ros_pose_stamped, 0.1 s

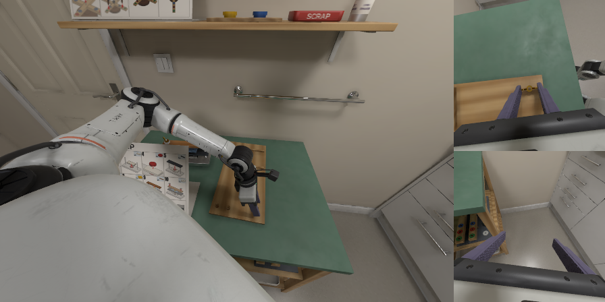R 395 -357 789, 70 12 -71, 17 -99 0, 128. L 422 164 827, 16 -25 -96, -84 -54 0, 43. Base. Head 42 42. Camera 132 56 1376, 55 50 -67, 67 -74 0
right_pose: {position: {x: 0.3953, y: -0.3568, z: 0.7894}, orientation: {x: -0.921, y: -0.080, z: -0.381, w: 0.032}}
right_gripper: {position: 0.1280}
left_pose: {position: {x: 0.4219, y: 0.1639, z: 0.8275}, orientation: {x: 0.867, y: -0.475, z: 0.131, w: 0.073}}
left_gripper: {position: 0.0428}
base: {forward: 0.0000, left: 0.0000, turn_left: 0.000}
head: {pan: 0.734, tilt: 0.733}

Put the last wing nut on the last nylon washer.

right_pose: {position: {x: 0.3952, y: -0.3567, z: 0.7895}, orientation: {x: -0.921, y: -0.080, z: -0.381, w: 0.032}}
left_pose: {position: {x: 0.4331, y: 0.1943, z: 0.8525}, orientation: {x: 0.891, y: -0.429, z: 0.134, w: 0.066}}
left_gripper: {position: 0.0337}
base: {forward: -0.0001, left: 0.0001, turn_left: 0.000}
head: {pan: 0.732, tilt: 0.733}
